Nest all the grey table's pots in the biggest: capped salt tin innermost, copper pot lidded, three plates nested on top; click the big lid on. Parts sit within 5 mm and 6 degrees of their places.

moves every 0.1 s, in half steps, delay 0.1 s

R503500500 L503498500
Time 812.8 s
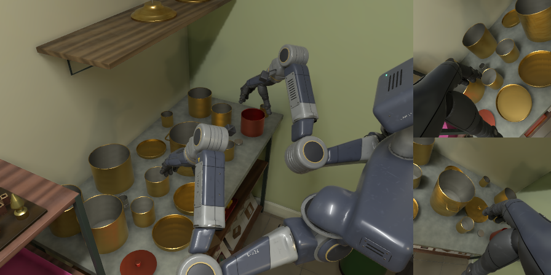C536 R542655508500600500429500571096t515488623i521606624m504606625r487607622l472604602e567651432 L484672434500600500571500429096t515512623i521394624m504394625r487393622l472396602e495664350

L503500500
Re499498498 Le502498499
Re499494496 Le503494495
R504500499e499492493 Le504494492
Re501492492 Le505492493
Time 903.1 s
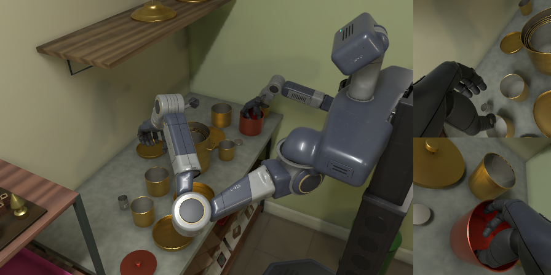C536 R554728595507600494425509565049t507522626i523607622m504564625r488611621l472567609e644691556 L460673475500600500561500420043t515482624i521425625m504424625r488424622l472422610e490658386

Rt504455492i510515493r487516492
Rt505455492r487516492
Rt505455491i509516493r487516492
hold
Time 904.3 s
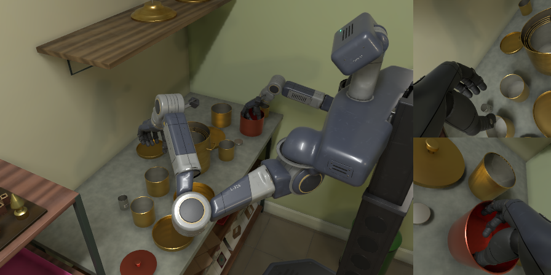C536 R554727595506600494425509565054t510516627i524604623m504564625r487606624l472567609e644691557 L460673476500600500560500420043t515482624i521425625m504424625r488424622l472422610e490658386

R502476499
R502482499
hold
hold
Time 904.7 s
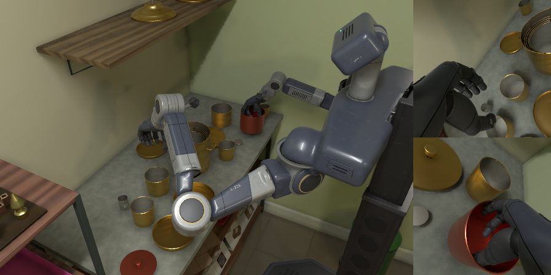C536 R555724595506600494425508565054t510516627i524604623m504564625r487606624l472567609e644690557 L460673476500600500561500420043t515482624i521425625m504424625r488424622l472422610e490658386

hold
R487482487502496499500
R470462472502494499500
R454444458500492500500e463470527
R442434446500488500500e451462531
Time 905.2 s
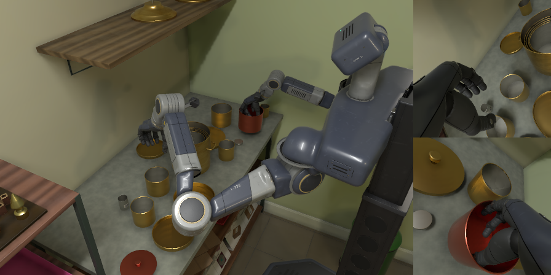C536 R550719591507600495423509563054t510515627i524604623m504564625r487606624l472567609e639686561 L460673476500600500561500420043t515482624i521425625m504424625r488424622l472422610e490658386

R437428440500488500500e441458532
R437428440500488500500e436456528
R438428442500488500500e429454523
R438428442500488500500e425452519
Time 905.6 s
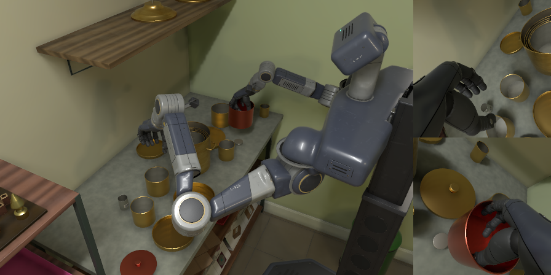C536 R534702577508600495417509555054t510515627i524604623m504564625r487606624l472567609e626677567 L460673476500600500561500420043t515482624i521425625m504424625r488424622l472422610e490658386

R438428442500488500500e423450513
R437430443500488500500e421448507
R434436440502488499500e420450499
R432444437500488500500e419456491
